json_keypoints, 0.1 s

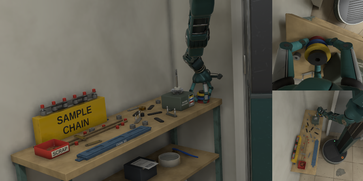R 143 -533 15, 0 0 -100, 63 78 0, 52, tips 0 -36 152, 28 16 152, -29 17 152. Base. Camera -13 1513 571, 23 -94 -23, -97 -22 -8
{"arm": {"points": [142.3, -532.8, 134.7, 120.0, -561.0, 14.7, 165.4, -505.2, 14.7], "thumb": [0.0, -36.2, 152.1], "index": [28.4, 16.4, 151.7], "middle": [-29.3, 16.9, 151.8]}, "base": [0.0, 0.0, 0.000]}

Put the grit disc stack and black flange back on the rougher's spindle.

{"arm": {"points": [142.2, -532.9, 139.1, 124.8, -555.4, 19.1, 160.5, -511.1, 19.1], "thumb": [0.0, -23.8, 148.5], "index": [11.7, 6.6, 145.8], "middle": [-13.9, 7.8, 146.2]}, "base": [0.1, 0.0, 0.000]}
